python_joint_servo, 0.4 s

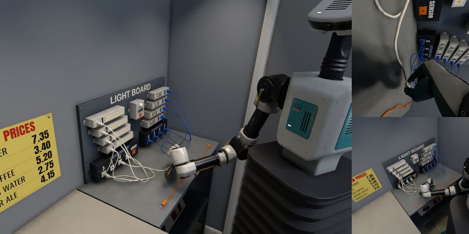R joints -6 19 88 -38 -105 47, 224 -493 34, -70 -31 -64, 38 -92 4, 1, tips 15 35 124, 16 57 126, 6 45 63, -10 42 56, -22 42 51. Torso joints 457. Base. Camera 702 439 701, -39 -84 -38, -92 40 6
arm.servo_j([-0.102, 0.333, 1.537, -0.660, -1.825, 0.812])
arm.gripper.move(0.001)
arm.move_thumb(0.015, 0.035, 0.124)
arm.move_index(0.016, 0.057, 0.126)
arm.move_middle(0.006, 0.045, 0.063)
arm.move_ring(-0.010, 0.042, 0.056)
arm.move_little(-0.022, 0.042, 0.051)
torso.move(0.457)
base.move(0.000, 0.000, 0.000)

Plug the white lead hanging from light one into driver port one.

arm.servo_j([-0.095, 0.333, 1.528, -0.660, -1.822, 0.812])
arm.gripper.move(0.000)
arm.move_thumb(0.017, 0.048, 0.120)
arm.move_index(0.018, 0.044, 0.121)
arm.move_little(-0.021, 0.041, 0.050)
